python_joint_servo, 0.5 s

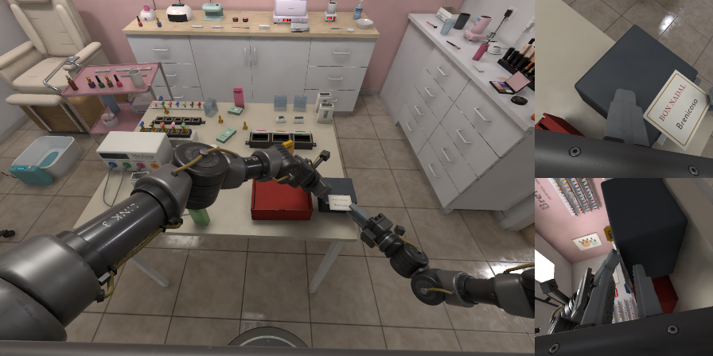R joints 35 47 -105 80 55 9 -23, 535 -274 76, 82 56 -7, -8 0 -100, 22. L joints 70 -14 -113 43 -21 1 -92, 621 -198 91, 31 -60 -74, -89 -45 0, 0. Torso joints 891. Base. Camera 125 2 742, 63 1 -78, 2 -100 0
right.servo_j([0.610, 0.825, -1.830, 1.389, 0.965, 0.160, -0.400])
right.gripper.move(0.022)
left.servo_j([1.225, -0.244, -1.973, 0.752, -0.372, 0.018, -1.610])
left.gripper.move(0.000)
torso.move(0.891)
base.move(0.000, 0.000, 0.000)

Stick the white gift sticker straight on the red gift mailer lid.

right.servo_j([0.611, 0.823, -1.828, 1.385, 0.964, 0.161, -0.397])
right.gripper.move(0.009)
left.servo_j([1.218, -0.254, -1.978, 0.728, -0.379, 0.031, -1.612])
